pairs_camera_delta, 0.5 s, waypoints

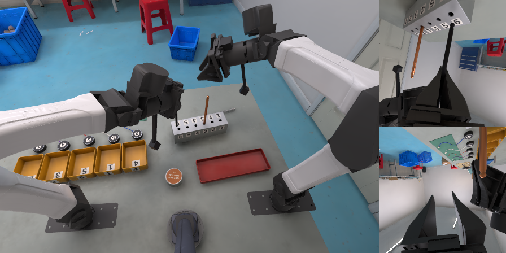R 37 -163 611, -91 6 42, -16 87 -47, 38. L -38 -61 623, 47 -29 83, -84 -44 32, 6. Camera 635, 0 -58 -81

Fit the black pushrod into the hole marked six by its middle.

R: position x=+0 y=+0 z=+0 rotation rx=+0.0 ry=+0.1 rz=+0.1 | L: position x=+8 y=+3 z=+11 rotation rx=-1.2 ry=-0.8 rz=+1.0 grip=-6
